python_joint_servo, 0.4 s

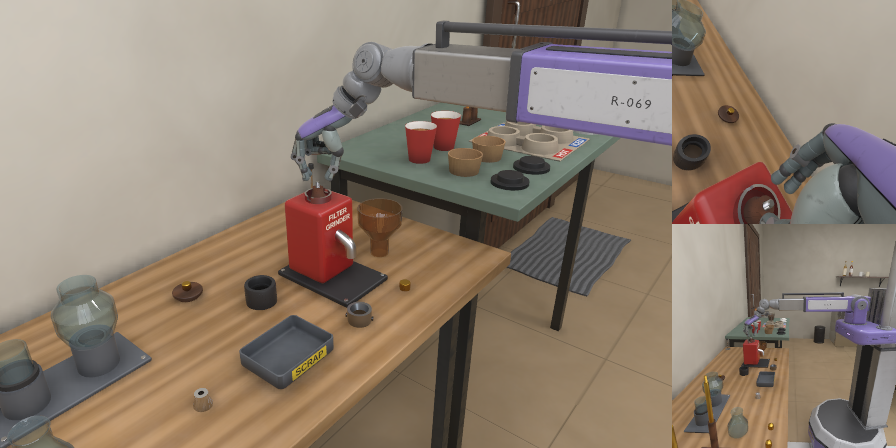R joints 14 88 147 20 -57 -35, 762 -103 223, -1 0 -100, 97 26 -1, 27, tips 15 27 122, 24 68 123, 6 69 122, -8 31 78, -18 32 71. Torso joints 705. Base. Camera 241 734 620, 45 -77 -46, -87 -49 -3
arm.servo_j([0.237, 1.538, 0.147, 0.354, -0.989, -0.610])
arm.gripper.move(0.027)
arm.move_thumb(0.015, 0.027, 0.122)
arm.move_index(0.024, 0.068, 0.123)
arm.move_middle(0.006, 0.069, 0.122)
arm.move_ring(-0.008, 0.031, 0.078)
arm.move_little(-0.018, 0.032, 0.071)
torso.move(0.705)
base.move(0.000, 0.000, 0.000)

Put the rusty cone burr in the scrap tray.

arm.servo_j([0.234, 1.496, 0.146, 0.355, -0.939, -0.620])
arm.gripper.move(0.019)
arm.move_thumb(0.015, 0.032, 0.122)
arm.move_index(0.024, 0.063, 0.123)
arm.move_middle(0.006, 0.065, 0.122)
